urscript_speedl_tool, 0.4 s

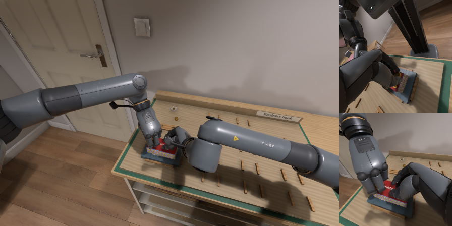R -12 465 325, -59 79 16, 26 0 96, 13, tips 17 32 124, 25 62 124, 6 62 125, -13 40 66. L -77 467 333, 1 100 0, -57 0 82, 12, tips 17 -31 123, 25 -61 124, 6 -58 125, -14 -43 56. Base. Camera 559, 0 68 73, 100 0 0

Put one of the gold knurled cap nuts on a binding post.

speedl(in_tool([0.000, 0.000, 0.000, 0.00, 0.00, 0.00]), a=5) # right
rq_move(215) # right
set_thumb([0.000, 0.000, 0.000]) # right
set_index([0.000, 0.000, 0.000]) # right
set_middle([0.000, 0.000, 0.000]) # right
set_ring([0.000, 0.000, 0.000]) # right
speedl(in_tool([0.001, -0.002, 0.001, 0.00, 0.00, -0.53]), a=5) # left
rq_move(208) # left
set_thumb([0.000, 0.018, 0.002]) # left
set_index([0.000, -0.013, 0.002]) # left
set_middle([0.000, -0.015, 0.003]) # left
set_ring([0.000, 0.000, 0.000]) # left
set_base([0.000, 0.000, 0.000])
